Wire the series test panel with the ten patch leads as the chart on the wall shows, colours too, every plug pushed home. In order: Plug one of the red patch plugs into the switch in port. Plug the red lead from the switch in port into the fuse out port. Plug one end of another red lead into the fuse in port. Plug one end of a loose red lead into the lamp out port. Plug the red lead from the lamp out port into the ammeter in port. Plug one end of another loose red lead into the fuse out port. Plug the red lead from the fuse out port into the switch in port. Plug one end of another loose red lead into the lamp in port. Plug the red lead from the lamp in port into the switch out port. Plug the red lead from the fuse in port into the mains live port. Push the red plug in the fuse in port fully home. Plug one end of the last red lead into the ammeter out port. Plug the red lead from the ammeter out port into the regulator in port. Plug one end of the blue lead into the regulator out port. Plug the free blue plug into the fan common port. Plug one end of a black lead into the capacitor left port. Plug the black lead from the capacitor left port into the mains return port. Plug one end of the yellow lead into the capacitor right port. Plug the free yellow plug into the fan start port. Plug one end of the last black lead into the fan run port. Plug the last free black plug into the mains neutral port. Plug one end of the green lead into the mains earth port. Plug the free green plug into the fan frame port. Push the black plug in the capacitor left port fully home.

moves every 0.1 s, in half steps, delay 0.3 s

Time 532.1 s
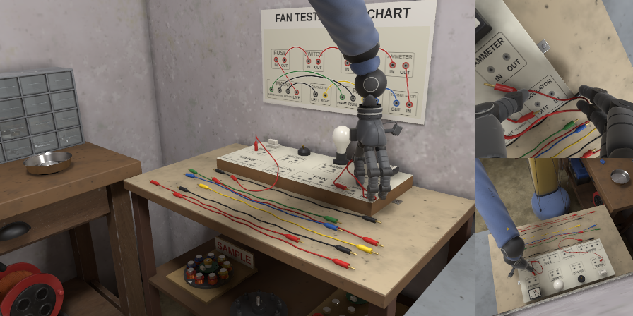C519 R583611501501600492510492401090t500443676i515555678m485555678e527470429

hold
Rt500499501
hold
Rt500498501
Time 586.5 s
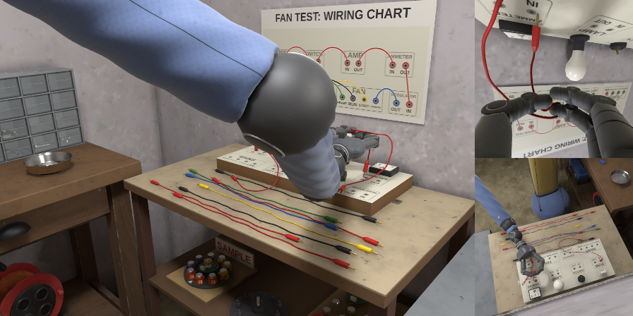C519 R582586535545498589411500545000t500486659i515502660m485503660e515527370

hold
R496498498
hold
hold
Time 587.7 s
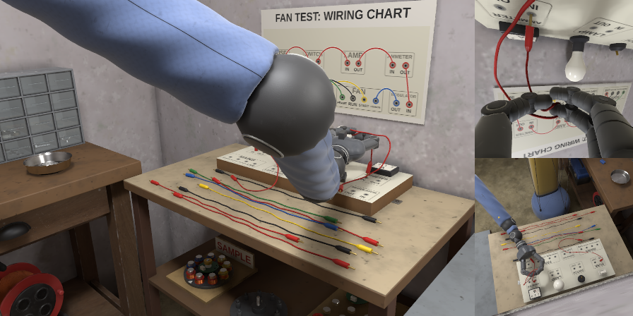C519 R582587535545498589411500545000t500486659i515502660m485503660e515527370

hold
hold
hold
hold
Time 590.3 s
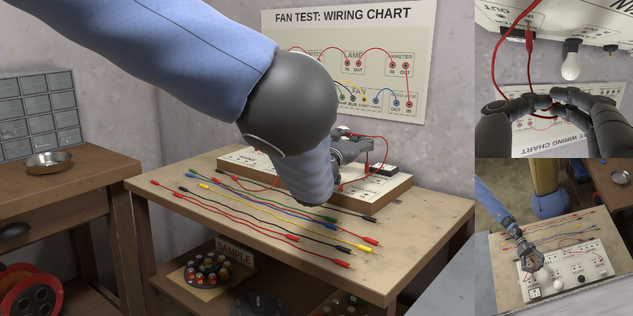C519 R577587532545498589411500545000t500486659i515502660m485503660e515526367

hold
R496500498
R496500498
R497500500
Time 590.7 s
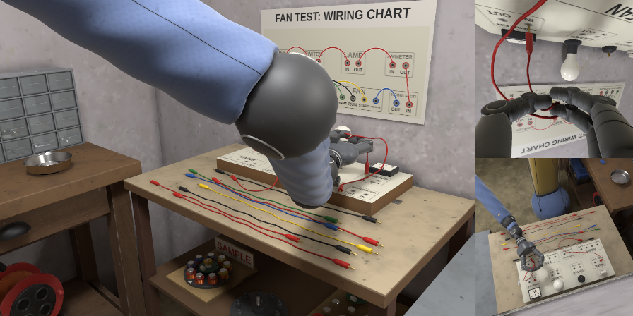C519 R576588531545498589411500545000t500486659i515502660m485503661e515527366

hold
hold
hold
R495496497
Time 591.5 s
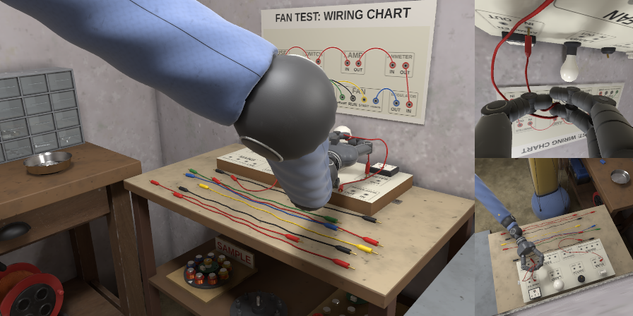C519 R576589531545498589411500545000t500486659i515502660m485503661e515527366

R492496494
R492498494
R492498494
R492496494
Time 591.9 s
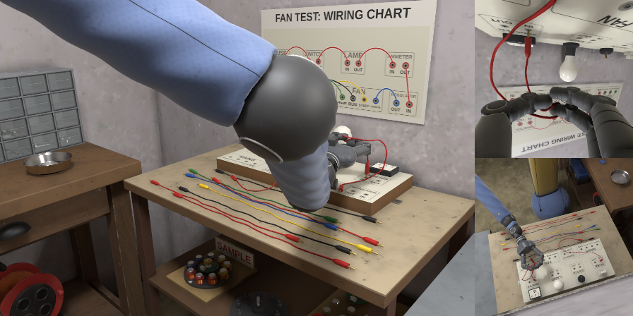C519 R575589529545498589411500545000t500486659i515502660m485503661e515527365

hold
R496496498
hold
hold
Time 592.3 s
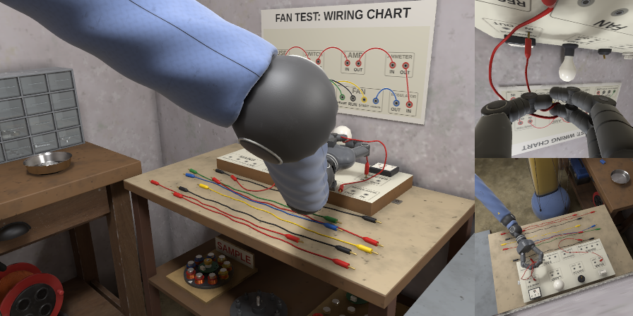C519 R574589528545498589411500545000t500486659i515502660m485503661e514527364

hold
R500498500t500498500i500503501m500502500
R502498499498500501500t500490501i500515502m500514501
R503500500t500481502i500523502m500522501
R504500499496500501500t500479502i500526501m500526501
R503502500t500482500i500520500m500523500
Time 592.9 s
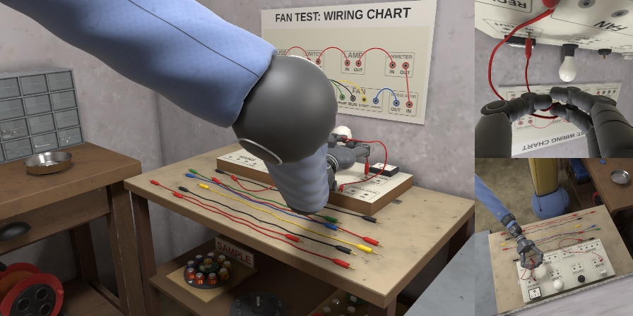C519 R574590528545498589411500545000t500485659i515504660m485504660e514527364

R506500500496500501500i500514500m500519500
R506502500497500503500t500496500m500511500
R506500500497500503500t500501500m500503500
R503502500496500501500m500499500
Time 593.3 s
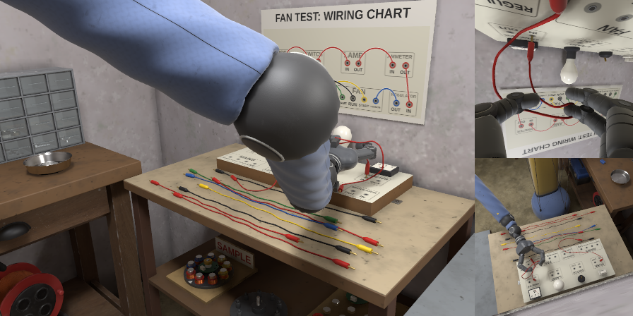C519 R576591528545502589411500545048t500462660i515532661m485533661e515526364

R504500499496500501500t500502500m500497500
R504502499496500501500m500498500
R506502500496500501500
R506500500497500503500
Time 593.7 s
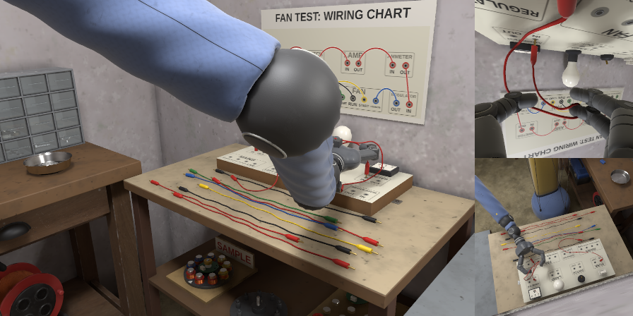C519 R577592528545504589411500545051t500462660i515535662m485537661e515525364

R504500499497500503500
R503500500496500501500
R503500500496500501500
R503498500
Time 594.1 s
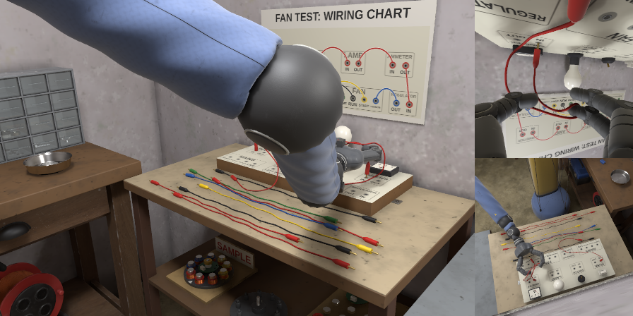C519 R579594528545508589411500545050t500463660i515535662m485536661e516524364

R502498499498500501500
hold
hold
hold
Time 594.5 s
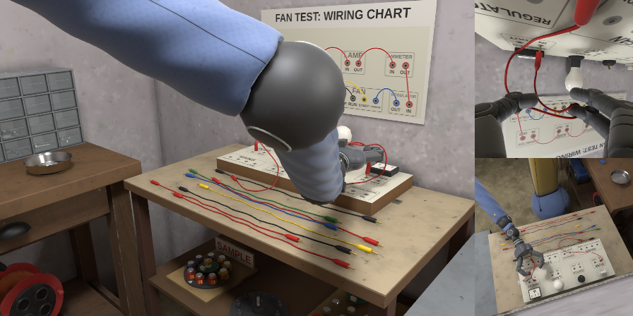C519 R581594528545510589411500545050t500463660i515535662m485535661e517523364

R502496499498500501500
R506498498497500503500
R510500497495500507500
R512502498494502508500e508484504
R516502500492502509500
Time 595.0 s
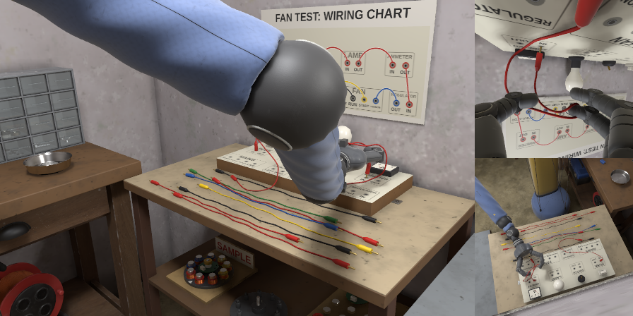C519 R581595528545511589411500545050t500463660i515535662m485535661e517523364

R517506504492500512500
R518506509492500512500
R517508511491502511500
R516508516489502512500
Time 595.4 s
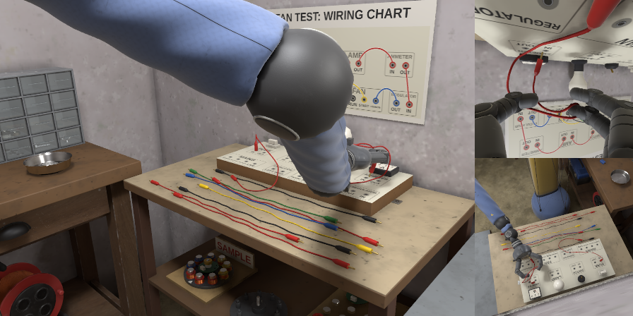C519 R585596528544518588411496546050t500463660i515535662m485535661e519519365

R514508517489502512500
R513508515491502511500
R510506512492502509500
R505504509495500507500
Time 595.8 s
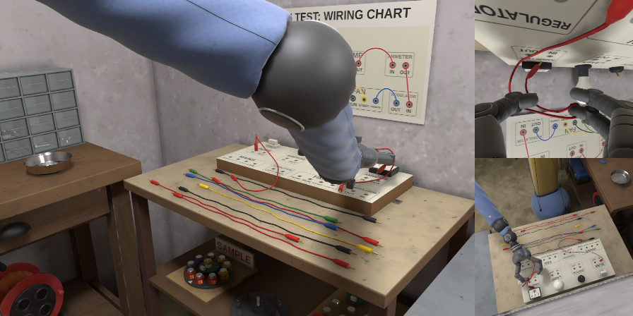C519 R589599531543527586412492547050t500463660i515535662m485535661e520518367

R502502506495500504500
hold
hold
hold
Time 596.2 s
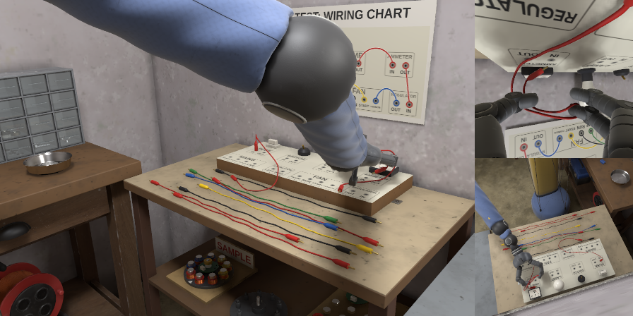C519 R592602533542534584413488548050t500463660i515535662m485535661e521517371

hold
R489468493500498500500t500499503i500504506m500504506
R483440486498494501500t500493512i500512516m500512516
R478426480494486502500t500487516i500513515m500513515
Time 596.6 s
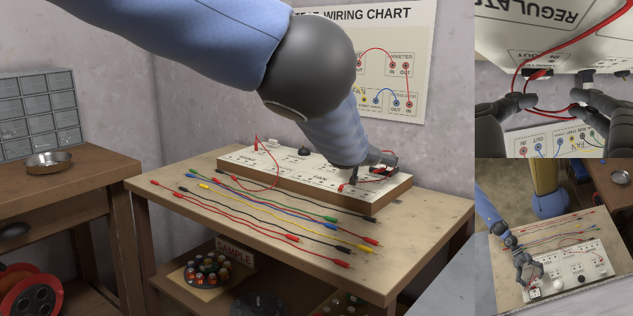C519 R592602534542535584413488549050t500463660i515535662m485535661e521517372

R472426482493478504500e521438466
R472434485491470505500t500493506i500504503m500504503
R471444490490462506500t500497502
R472450495485450507500t500499500m500501501
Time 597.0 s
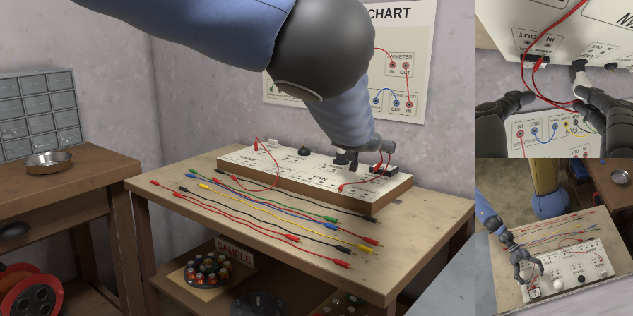C519 R587588530534539586409488541075t500451675i515549677m485549677e525506363

R470452499485442507500t500499499
R474456503484442506500
R475460508484444503500
R475460513483444501500e517460611
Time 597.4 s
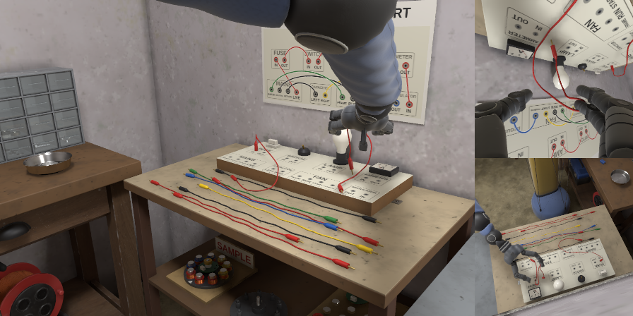C519 R580578529501547588401487509079t500449677i515551678m485550678e529494363

R476458518479444497500e513462643
R474456522476448494500e506450660
R473458520475458489500e502440655
R474458519474462485500e495424650
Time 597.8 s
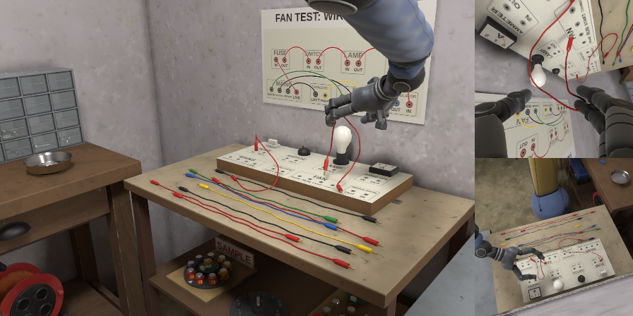C519 R575571531467558575406486470080t500448676i515551678m485550678e532485382

R472454516468466480500e489406645
R469450516464468473500
R462444514460470465500
R456444513454476458500
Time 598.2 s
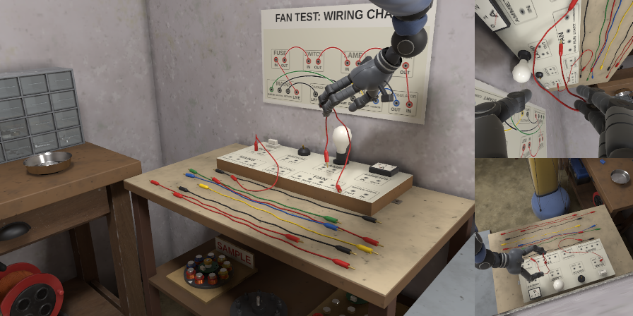C519 R570563535456574552416488447080t500448676i515551678m485550678e532470408

R454446510457482455500e469400591
R457450508462486458500e467406582
R463456502469490463500e470428570
R464458504476492468500e471438561
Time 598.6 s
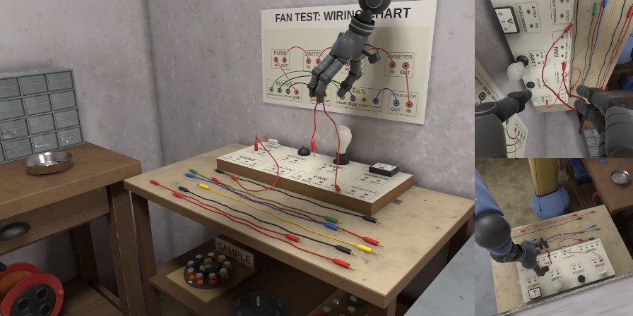C519 R562553537474594521424494435080t500448676i515551678m485550678e529447424

R471466503482494476500e473450552
R480468504488498486500e476462543
R485478504494500492500e483478533
Re490494522
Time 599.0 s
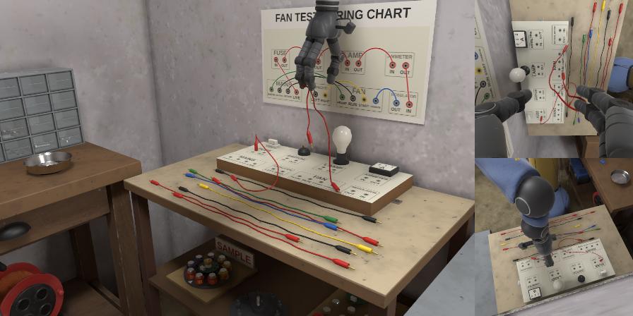C519 R556544537497600503427500432080t500448676i515551678m485550678e524432433

hold
R496496498
hold
hold
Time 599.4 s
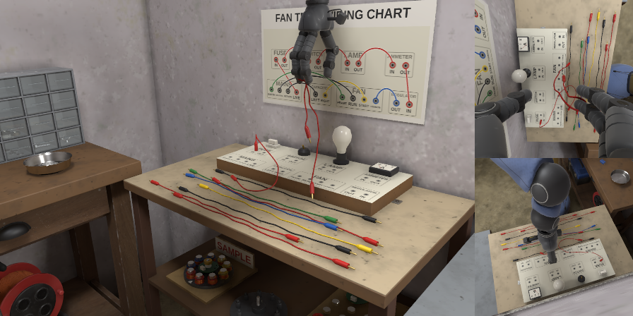C519 R555542537500600500427500432080t500448676i515551678m485550678e522428435

hold
hold
hold
hold
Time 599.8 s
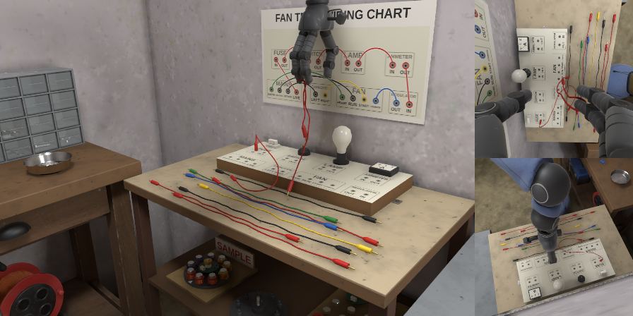C519 R555542537500600500427500432080t500448676i515551678m485550678e522428435

R497480500
R497462500
R497450503500504500500
R498448504498510501500e484474521
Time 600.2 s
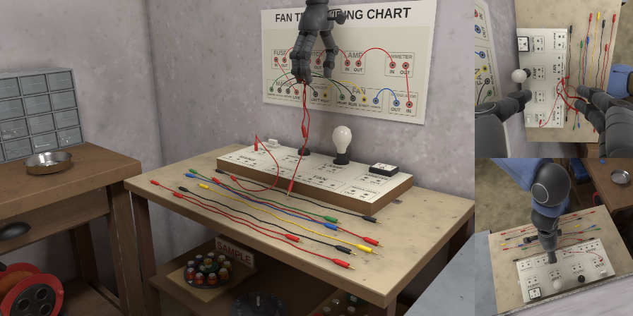C519 R555541537500600500427500432080t500448676i515551678m485550678e522427435

R502448512500516500500e479466531
R506452516500520500500e480480535
R509464516500522500500e484498537
R509478516500522500500
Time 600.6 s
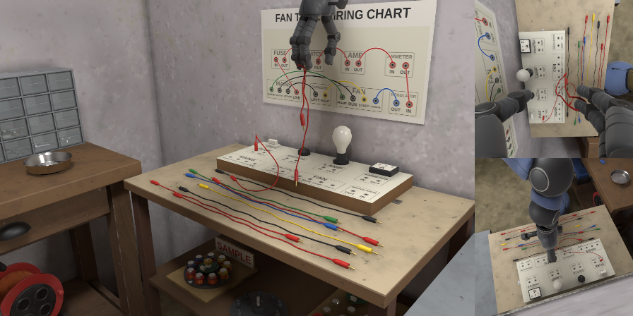C519 R555531538500600500424500435080t500448676i515551678m485550678e521422436

R509488516500524500500
R507494515500524500500e484506540
R506496516499524498500e479502541
R504494517499522498500e481510540
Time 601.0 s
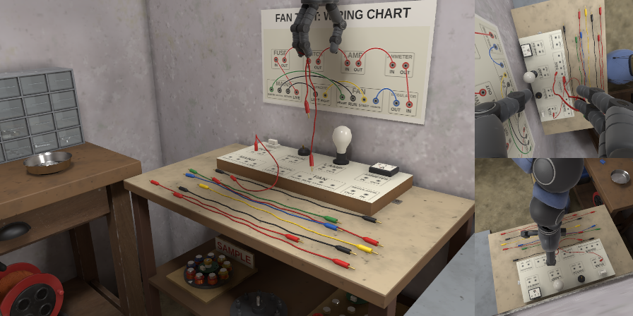C519 R558525543500600500414500449080t500448676i515551678m485550678e517419440

R504496515500520500500e484514537
R506498513500520500500e487522532
R503502510502516499500e492524531
R502508506500512500500
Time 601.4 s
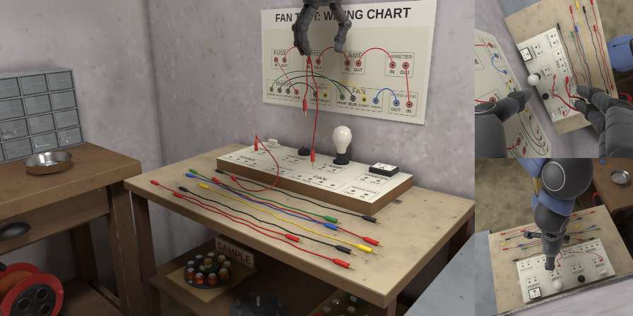C519 R561525547499600500405499468080t500448676i515551678m485550678e514419448

R500514497
R499522490
R500526479
R502528472
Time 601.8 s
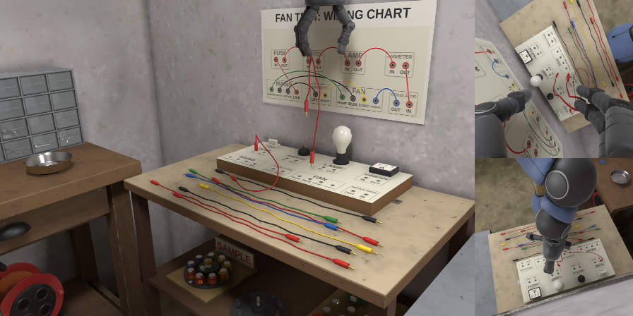C519 R562527548499600500403499477080t500448676i515551678m485550678e513421450

R505528462
R505532454
R507534447
R511536444
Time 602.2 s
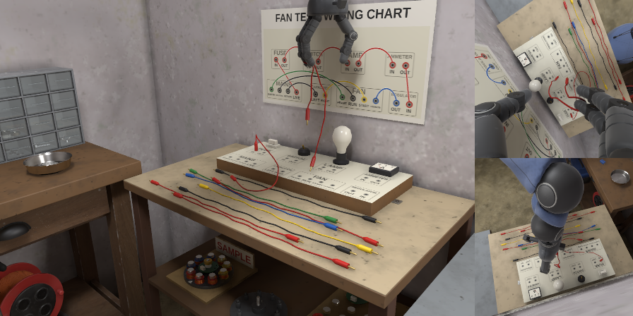C519 R563534542499600500403499477080t500448676i515551678m485550678e517424444

R512538440
R514542439
R518544438
R519548439
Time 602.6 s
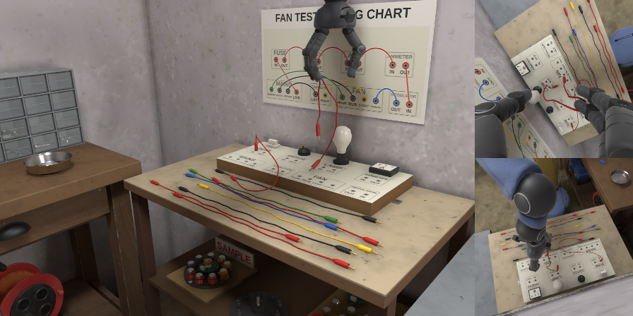C519 R566542532499600500403499476080t500448676i515551678m485550678e522427435

R522552439
R525558443
R529562450
R531562456
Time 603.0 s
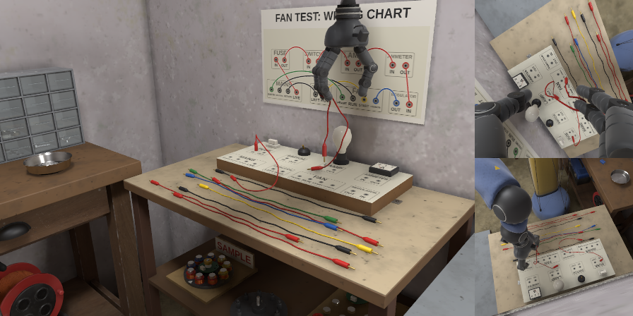C519 R572555517499600500403499477080t500448676i515551678m485550678e528434421

R530560467500500497500
R528556477
R521548488
R515534496
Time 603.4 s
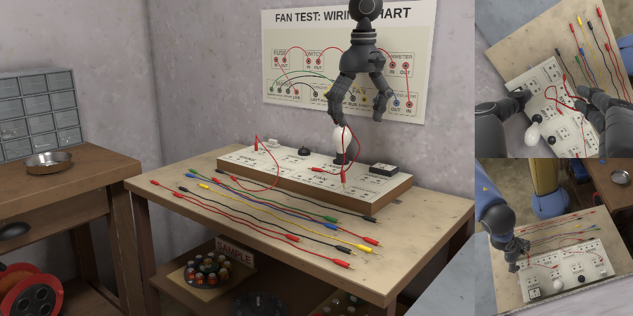C519 R579570507500600500403499476080t500448676i515551678m485550678e530442417

R506516500
hold
R496496498
hold
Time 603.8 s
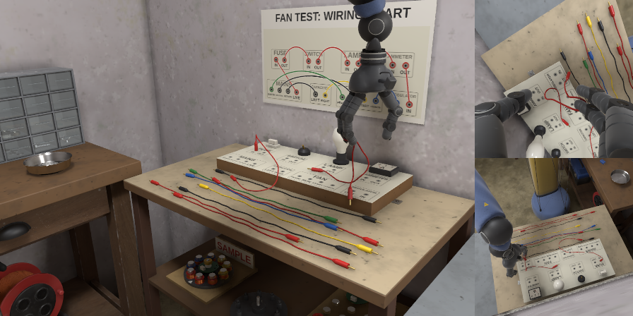C519 R584578506500600500403500476080t500448676i515551678m485550678e530447418

hold
hold
hold
hold
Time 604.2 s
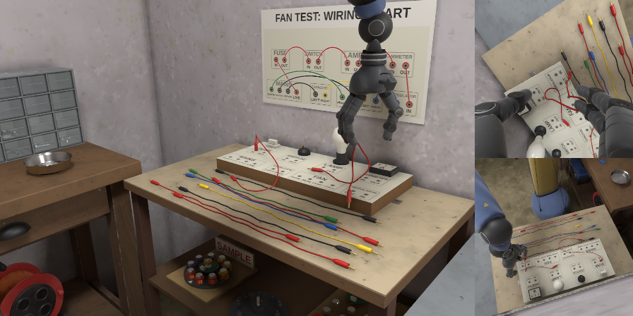C519 R584578505500600500403500476080t500448676i515551678m485550678e531447418

hold
R493490516500494500500t500505499i500495499m500495498
R490486537500488500500t500511491i500488488m500488488
R486492551500484500500t500512487i500488487m500488486e485526557
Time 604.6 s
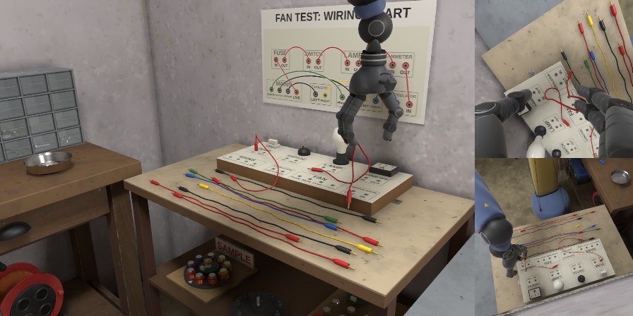C519 R584578506500600500403500476080t500448676i515551678m485550678e530447418

R485502554500480500500t500513484i500488484m500488484e483534561
R482512557500476500500t500510495i500498500m500498500
R479518556499474498500t500498502i500499496m500499496
R474526556500472497500t500497501i500498497m500498497
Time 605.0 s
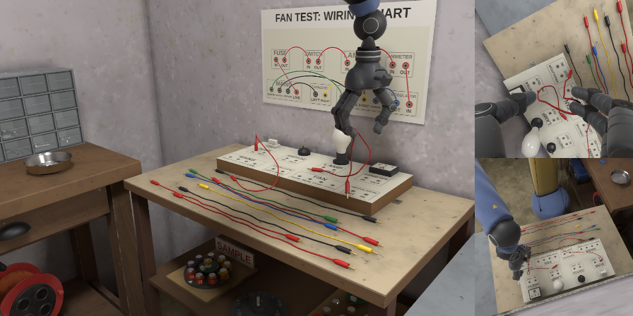C519 R581578516499600500406499465053t500461664i515537665m485537665e528450428

R470532554502470499500t500497498
R467540548502466499500t500502494
R468544545502466499500t500504497i500497499m500498499e472552557
R467544541502464499500t500510496i500493498m500493498e473552552
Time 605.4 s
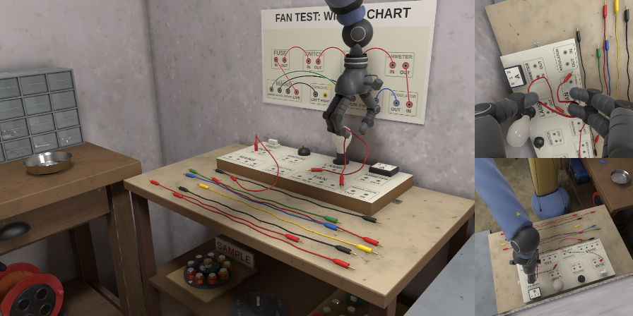C519 R577584529499600500417499445049t500462663i515533661m485533661e522454442

R463544534502466499500t500501501i500498500m500498500e476544549
R466538528502470499500t500502499i500497499m500497499e477534541
R470534520502472499500t500503499i500495500m500495500e481540534
R474526516500476500500t500503498i500496500m500496500e479546528
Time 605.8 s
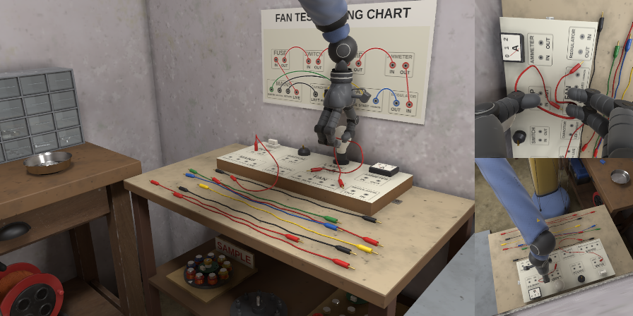C519 R570595538499600500435499424037t500469659i515529659m485529659e518462451

R481518511500482500500t500501499i500498500e481534524
R484516506502488499500t500501500i500499500
R491506505502494499500
Rt500500501
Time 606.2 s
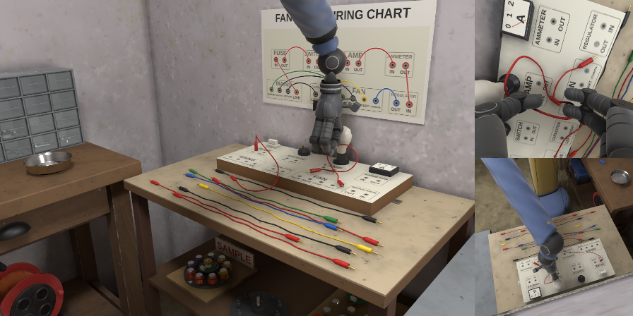C519 R565603542499600500450499414032t500470658i515525659m485526659e515467455

R494498500
Rm500499500
Ri500499501
Rm500499501
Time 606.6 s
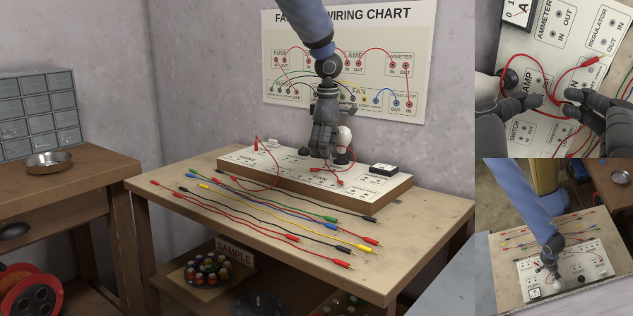C519 R564604543500600500452500412032t500471658i515525659m485525659e515468455

Rt500501500
R497496497
R496496495m500499500
Ri500499500
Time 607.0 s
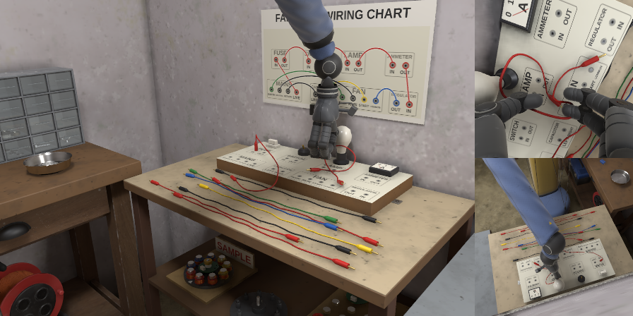C519 R564604543500600500452500412031t500470659i515524660m485525660e515468455

hold
Rt500501500m500499500
hold
hold
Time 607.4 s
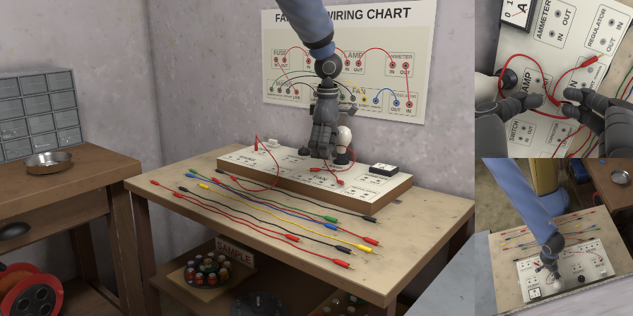C519 R564604543500600500452500412030t500471659i515524660m485524660e515468455

R496500498499494498500i500501500m500501500
R494504500499488498500t500497500i500505500m500505500
R494508502500480500500t500493500i500509500m500509500
R494512502500474500500t500492500i500510500m500510500e483528520
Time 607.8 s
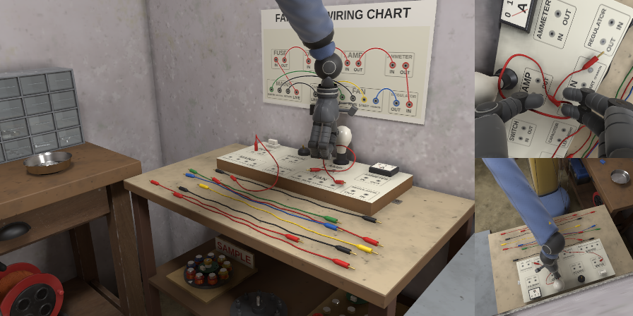C519 R564604543500600500454500411029t500472659i515523660m485524660e515468455

R491512502500470500500e484532518
R491512502500466500500e483526517
R494510502502466499500
R494508502502466499500
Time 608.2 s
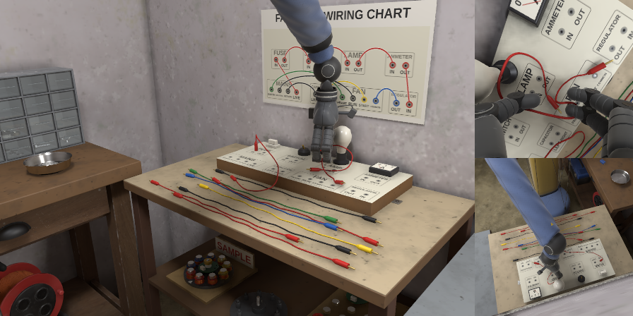C519 R563607544500600500472500404046t500465659i515533660m485533660e513470457

R491504502500464500500e484524518
R491504502500464500500e485526520
R491504502500466500500e485526520
R493500504499468498500e483524517
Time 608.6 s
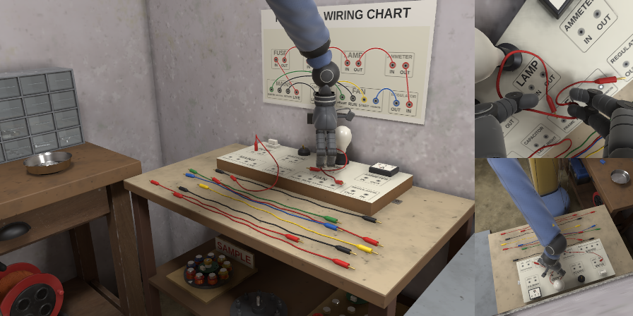C519 R562610545500600500499500400048t500464659i515534660m485534660e512472458

R491500502499470498500
R491498502500472500500
R494496502500478500500
R494496500502484499500e492518512
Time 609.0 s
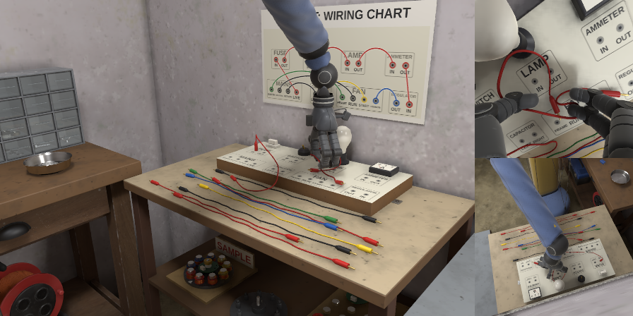C519 R561611545500600499524499403048t500464659i515534660m485534660e511473459

R496496498
R497496497500498500500
R496498498
hold
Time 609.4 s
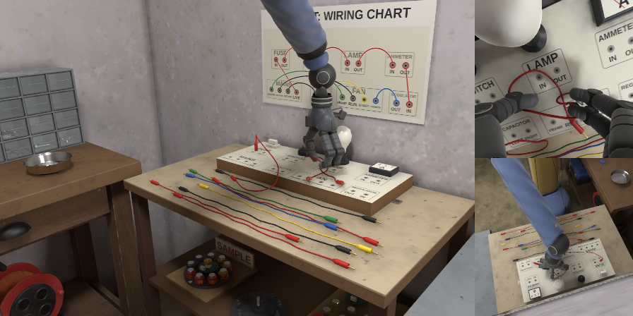C519 R561611546500600500536500407048t500464659i515534660m485534660e512473459

hold
hold
hold
hold
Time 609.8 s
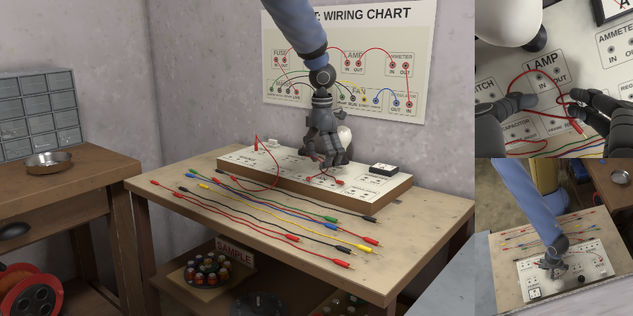C519 R561611546500600500537500407048t500464659i515534660m485534660e511473460

hold
hold
hold
hold
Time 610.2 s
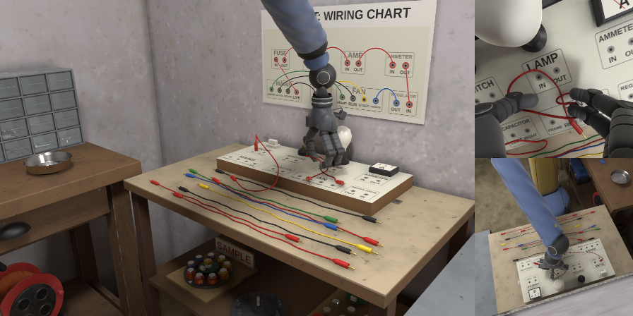C519 R561611546500600500537500407048t500464659i515534660m485534660e511473460

hold
hold
hold
hold
